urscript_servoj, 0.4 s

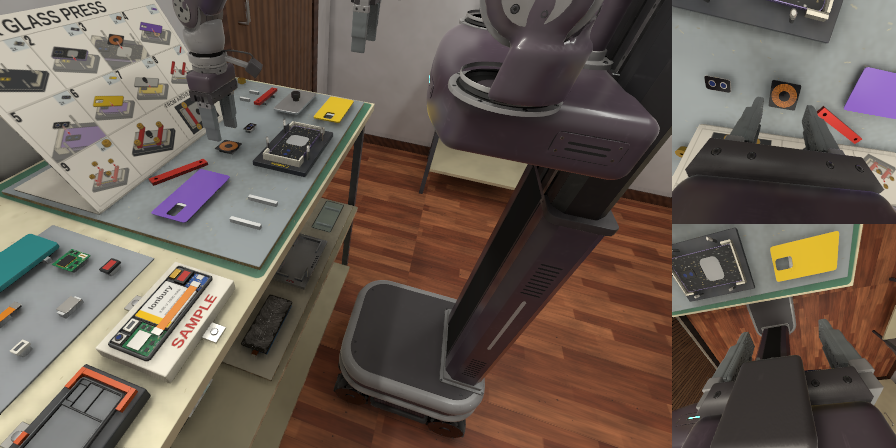R joints -7 -3 29 125 0 29 7, 314 -157 1057, 0 0 -100, 0 -100 0, 94. L joints -14 62 12 62 0 44 14, 559 64 902, -1 0 -100, -1 100 0, 56. Torso joints 793. Base. Camera 141 636 1253, 18 -71 -68, -95 -30 6
servoj([-0.1281, -0.0509, 0.5125, 2.1789, -0.0002, 0.5012, 0.1284]) # right
rq_move(0) # right
servoj([-0.2433, 1.0898, 0.2129, 1.0803, 0.0054, 0.7671, 0.2479]) # left
rq_move(104) # left
set_torso([0.793])
set_base([0.000, 0.000, 0.0000])

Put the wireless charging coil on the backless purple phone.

servoj([-0.2491, 1.1412, 0.2305, 1.0620, 0.0053, 0.7181, 0.2408]) # left
